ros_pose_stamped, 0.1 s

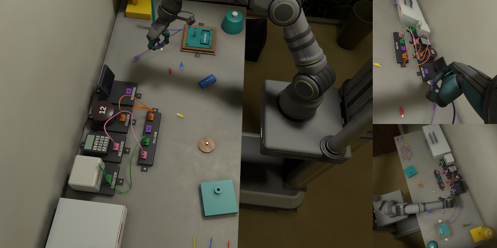R 577 -83 193, -10 0 -99, 80 60 -9, 1, tips 16 29 90, 15 48 92, 5 38 52. Base. Camera 437 622 1047, 2 -44 -90, -99 -12 4
pose: {position: {x: 0.5774, y: -0.0832, z: 0.1928}, orientation: {x: -0.449, y: -0.892, z: 0.025, w: 0.046}}
gripper: {position: 0.0011}
thumb: {thumb_x: 0.0157, thumb_y: 0.0294, thumb_z: 0.0903}
index: {index_x: 0.0153, index_y: 0.0481, index_z: 0.0916}
middle: {middle_x: 0.0053, middle_y: 0.0381, middle_z: 0.0521}
base: {forward: 0.0000, left: 0.0000, turn_left: 0.000}

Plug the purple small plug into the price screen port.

pose: {position: {x: 0.5940, y: -0.0664, z: 0.1906}, orientation: {x: -0.320, y: -0.943, z: 0.085, w: -0.037}}
gripper: {position: 0.0000}
thumb: {thumb_x: 0.0167, thumb_y: 0.0380, thumb_z: 0.0858}
index: {index_x: 0.0173, index_y: 0.0401, index_z: 0.0866}
middle: {middle_x: 0.0054, middle_y: 0.0385, middle_z: 0.0516}
base: {forward: 0.0000, left: 0.0001, turn_left: 0.000}
